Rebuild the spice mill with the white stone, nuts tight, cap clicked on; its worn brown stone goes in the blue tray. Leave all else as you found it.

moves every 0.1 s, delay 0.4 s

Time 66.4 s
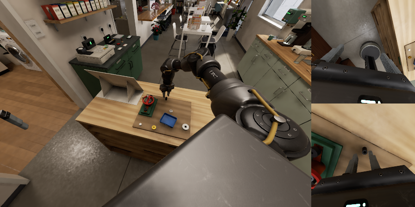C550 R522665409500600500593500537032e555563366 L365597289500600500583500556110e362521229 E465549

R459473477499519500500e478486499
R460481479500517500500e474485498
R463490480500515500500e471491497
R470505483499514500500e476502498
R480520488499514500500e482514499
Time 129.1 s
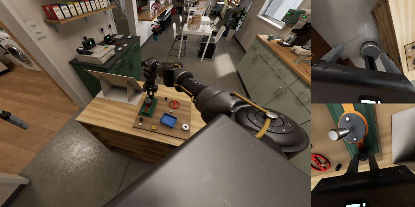C550 R492668407500600500405500532026e522579359 L365597289500600500583500556110e363521229 E465549

R500499500500457500500
R500499500500448500500
R500499500500447500500
R500499500500446500500
R500499500500446500500
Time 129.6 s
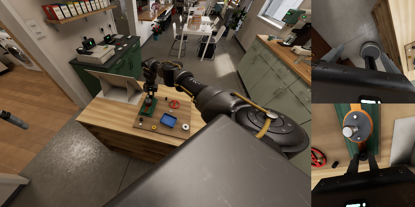C550 R492668407500600500400500499026e522578359 L365597289500600500583500556110e363521229 E465549

R500499500500446500500
R500499500500446500500e504488502
R500499500500446500500
R500499500500446500500
R500499500500446500500
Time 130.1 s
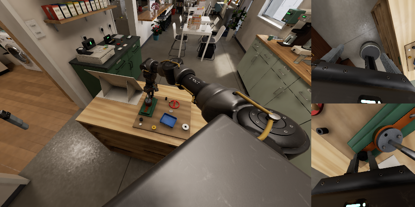C550 R492668407500600500447500416026e524575360 L365597289500600500583500556110e363521229 E465549

R500499500500445500500
R500499499500445500500e500497501
R500500499500446500500e501502500
R500499499500446500500
R500499499500445500500e501499500
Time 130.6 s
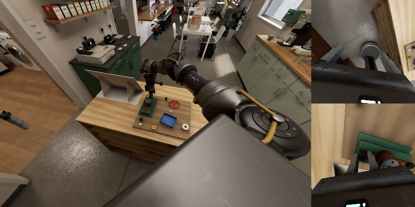C550 R492668407500600500552500415026e525570361 L365597289500600500583500556110e362521229 E465549

R500499499500446500500e500502500
R500499499500446500500e500502500
R500499499500447500500
R500499499500446500500e500499500
R501499499500446500500e501502501
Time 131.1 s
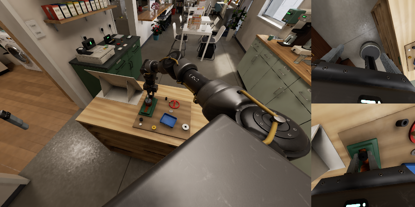C550 R492668407500600500600500499026e525570361 L365597289500600500583500556110e363521229 E465549

R501499499500446500500
R501499499500446500500e500500501
R501500499500446500500e500503500
R501499499500445500500
R500499500500445500500e498499500
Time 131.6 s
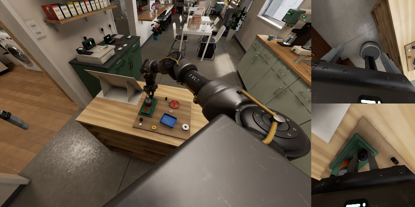C550 R492668407500600500563500578026e525569361 L365597289500600500583500556110e363521229 E465549

R501500500500446500500e500502500
R500501500500450500500
R501500500500468500500
hold
R501499500500498500500
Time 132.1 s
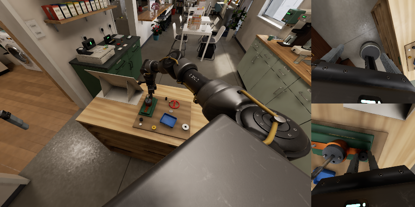C550 R492668407500600500468500595026e525570362 L365597289500600500583500556110e363521229 E465549

hold
R500500500
hold
hold
R500500500500494500500
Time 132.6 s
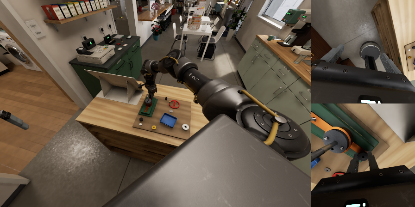C550 R492668407500600500442500582026e525568362 L365597289500600500583500556110e363521229 E465549

R501499500500489500500
R501498500500492500500
R500497500500497500500
hold
hold
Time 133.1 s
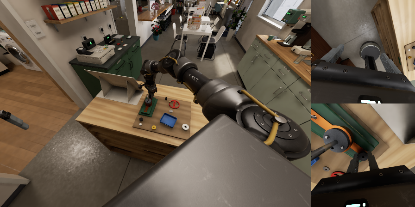C550 R492668407500600500436500577026e525568362 L365597289500600500583500556110e363521229 E465549

hold
R500491500
R500482500500501500500
R501478499500505500500
R502479498500510500500
R506477499500515500500
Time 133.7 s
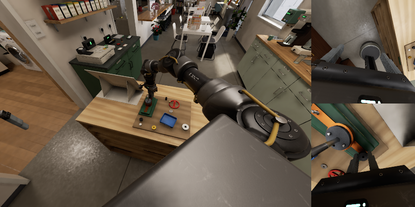C550 R492667407500600500434500575026e525566362 L365597289500600500583500556110e362521229 E465549

R510476498500517500500
R517482496500518500500
R522491494499518500500
R525502494499518500500
R524511494500518500500
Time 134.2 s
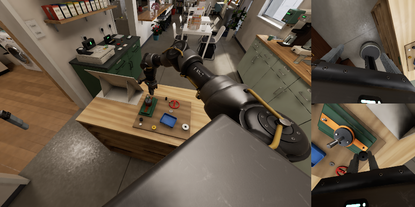C550 R493655407500600501447499585026e532557364 L365597289500600500583500556110e363521229 E465549

R521518495500518500500
R518522495500518500500
R515524496500518500500
R512525497500517500500
R509524498500516500500
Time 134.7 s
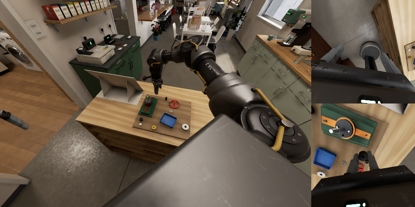C550 R505654404500600500478500598026e546558366 L365597289500600500583500556110e362521229 E465549

R507523498500515500500
R504521498500514500500
R503519499500512500500
R501516500500510500500
R501513500501508500500
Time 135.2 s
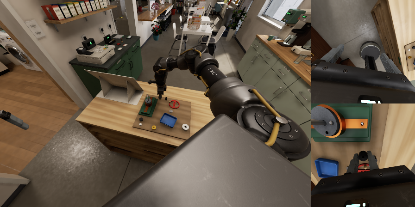C550 R512667402500600500510500599026e550567366 L365597289500600500583500556110e362521229 E465549

R500512499
R500510500500501500500
R500506500
R500502500
hold
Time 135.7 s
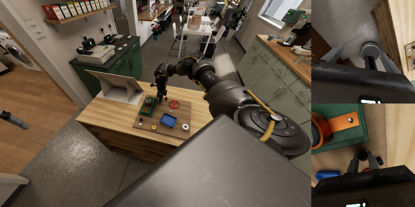C550 R513676402500600500529500596026e549574365 L365597289500600500583500556110e363521229 E465549

hold
R500500500500500500540
R500500500500500500540
R500500500500500500540
R500500500500500500540
R500499500500500500532
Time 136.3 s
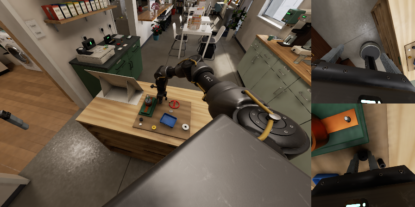C550 R513679402500600500529500596026e548575365 L365597289500600500583500556110e362521229 E465549

hold
hold
hold
R500496500
R500489500
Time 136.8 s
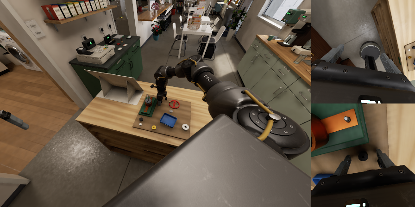C550 R513679402500600500529500596080e548575365 L365597289500600500583500556110e362521229 E465549

R499478499501503502500
R498467498502509506500
R495458498503514509500
R492456496504516510500
R487456494505516510500
R483458493505516509500
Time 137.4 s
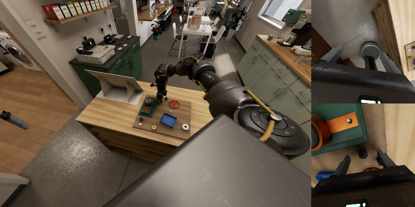C550 R513672401498600501532500595080e555569365 L366597289500600500583500556110e363521229 E465549

R479459492506516509500
R476463490506516508500
R473467488506516508500
R470475487506515507500
R470488487507514506500
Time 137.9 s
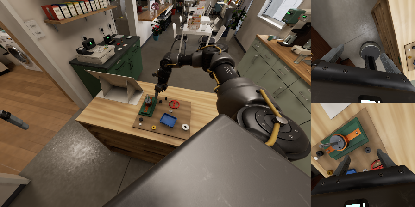C550 R506649399483598513559500581080e570560364 L365597289500600500583500556110e362521229 E465549

R472506488507513506500e480505503
R479523491507513505500
R487533495508514505500
R495539498506511504500
R499539499503505502500
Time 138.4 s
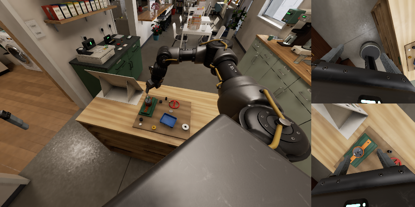C550 R491637393476592531579500561080e565558365 L365597289500600500583500556110e362521229 E465549

R501536500501501501500
R501531500
R501527500
R500522500
R500516499
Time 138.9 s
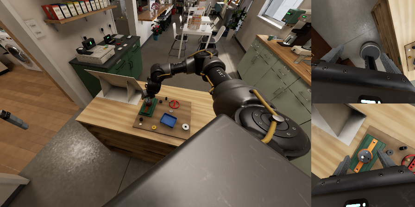C550 R486655391477587544589500546080e559571365 L365597289500600500583500556110e363521229 E465549

R500512499
R500507500
R501503500
hold
hold
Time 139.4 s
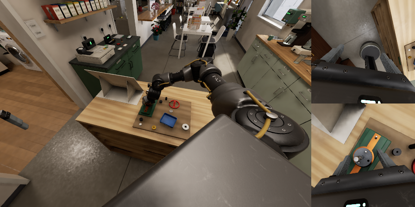C550 R486667391477587544588500547080e559578364 L365597289500600500583500556110e363521229 E465549

hold
R500500500500500500460
R500500500500500500460
R500500500500500500460
R500500500500500500460
R500500500500500500490
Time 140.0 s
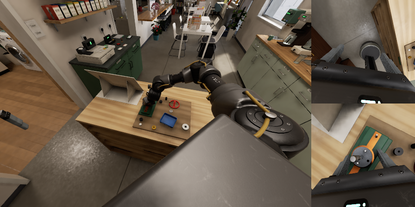C550 R486668391477587544588500547080e559578364 L365597289500600500583500556110e363521229 E465549

R500500500500500500490
R500493500500500500490e499494501
R500482500e501485503
R500468500
R500456499
R499452499
